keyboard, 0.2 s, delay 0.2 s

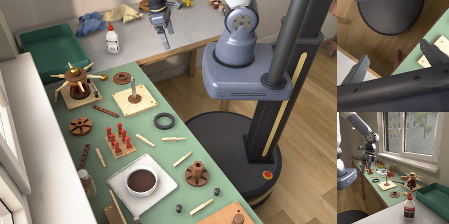R 6 626 1009, 28 96 -3, -14 1 -99, 100. Base. Camera 833, 0 72 70, 100 -1 0

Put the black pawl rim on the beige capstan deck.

> a3 f23 s40 e1 l3
